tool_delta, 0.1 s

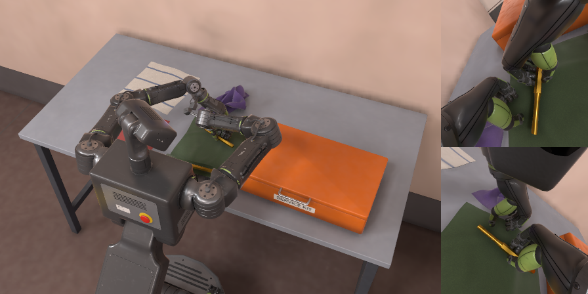R -40 1532 1452, 0 100 0, 57 0 82, 10, tips 16 34 125, 22 59 127, 5 58 125, -13 56 121, -27 53 109. L -54 1545 1531, -5 100 -5, -100 -5 8, 36, tips 15 -21 125, 21 -72 125, 4 -72 125, -12 -72 121, -28 -75 109. Base. Camera 1562, -2 74 67, 100 2 0

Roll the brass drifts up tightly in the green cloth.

R500500489500500500490t501522491i498484494m500494497r500498499l500500499 L500500501500500500501t500500500i500501500m500499501r500500500l500500500 B500500500
